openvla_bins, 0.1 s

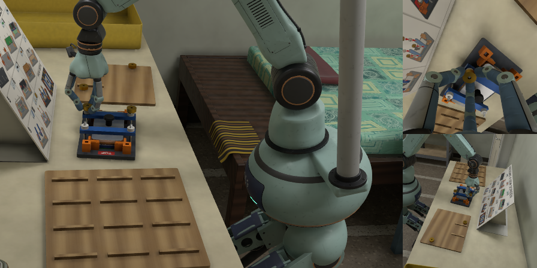R -290 -73 1700, -11 88 47, 98 1 21, 20, tips 0 -18 147, 15 9 146, -15 9 146. Base. Camera 837, 11 -88 -47

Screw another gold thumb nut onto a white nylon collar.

128 128 128 128 128 128 9 128 126 129 132 130 130 126 131 130 128 128 128
